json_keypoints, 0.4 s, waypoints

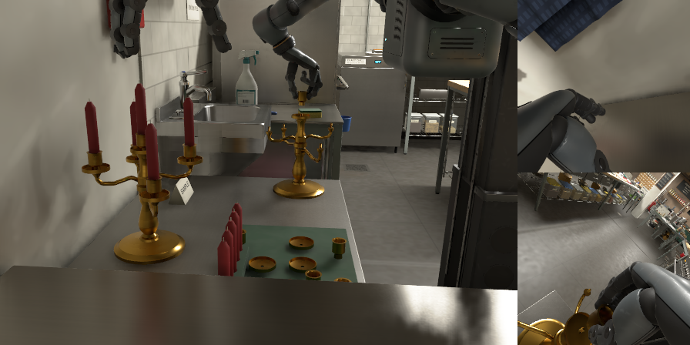R 309 -333 1094, 0 1 -100, -97 -25 0, 20, tips 17 27 123, 25 64 125, 6 64 124, -14 43 57. L 461 489 1262, 0 0 -100, -82 -58 0, 96, tips 17 13 122, 29 -106 123, 6 -107 125, -18 -107 121. Base. Camera 321 1035 1280, 8 -95 -30, -100 -8 1
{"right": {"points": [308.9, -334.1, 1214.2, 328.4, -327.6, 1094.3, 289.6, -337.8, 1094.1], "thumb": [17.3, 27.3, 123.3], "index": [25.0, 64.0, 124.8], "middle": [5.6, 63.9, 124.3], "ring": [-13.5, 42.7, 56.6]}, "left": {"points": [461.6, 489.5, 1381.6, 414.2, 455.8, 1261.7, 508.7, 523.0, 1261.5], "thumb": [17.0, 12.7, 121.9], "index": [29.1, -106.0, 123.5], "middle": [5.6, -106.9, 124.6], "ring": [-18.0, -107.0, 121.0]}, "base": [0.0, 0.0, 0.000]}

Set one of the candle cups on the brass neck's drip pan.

{"right": {"points": [309.0, -334.0, 1211.8, 321.6, -329.3, 1091.8, 296.9, -335.9, 1091.7], "thumb": [18.5, 41.3, 120.0], "index": [24.0, 56.0, 122.6], "middle": [5.6, 57.5, 122.3], "ring": [-13.3, 41.9, 57.1]}, "left": {"points": [461.4, 489.5, 1381.7, 414.0, 455.8, 1261.8, 508.5, 523.0, 1261.6]}}
